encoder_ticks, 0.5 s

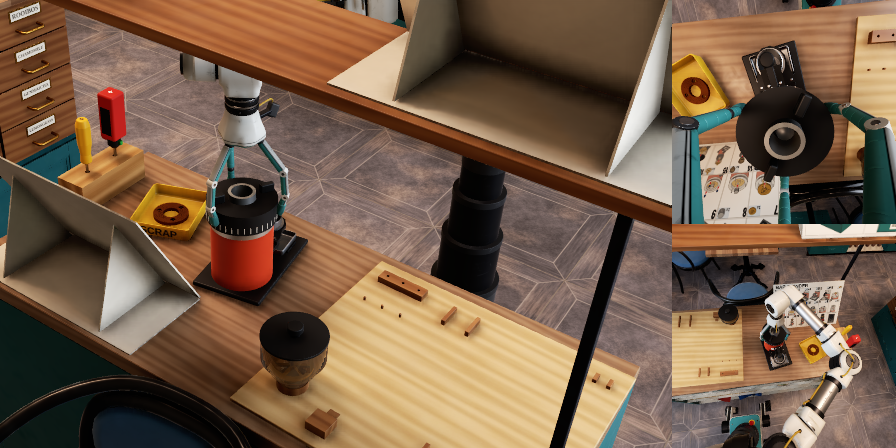R joints 79 53 -71 92 -97 100 162, 540 -257 1014, 0 0 -100, 57 82 0, 126, tips 0 -68 199, 60 36 200, -60 36 199. Torso joints 405. Base. Camera 1653 625 1991, -70 -42 -58, -55 83 6
2948,2650,1238,3092,943,3181,3889,126,0,-68,199,60,36,200,-60,36,199,405,0,0,2048

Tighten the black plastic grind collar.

2950,2648,1237,3091,945,3180,3835,131,0,-71,199,62,37,200,-63,37,200,405,0,0,2048
